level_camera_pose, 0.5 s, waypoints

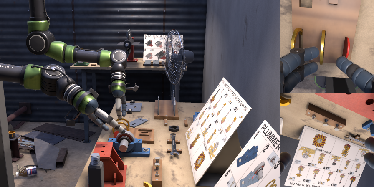R -84 360 916, 68 71 17, -43 21 88, 102, tips 0 -60 145, 12 59 147, -12 59 147. L -84 446 1275, 6 100 0, -7 0 -100, 23, tips 0 21 145, 12 -19 146, -12 -20 146. Base. Camera 1350, 0 27 96, 100 0 0
R479590479568571517457521588102t500500500i500500500m500500500 L479611569506600500493500400023t500500500i500500500m500500500 B500500500

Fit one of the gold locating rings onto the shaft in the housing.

L479614571500600500494500400024
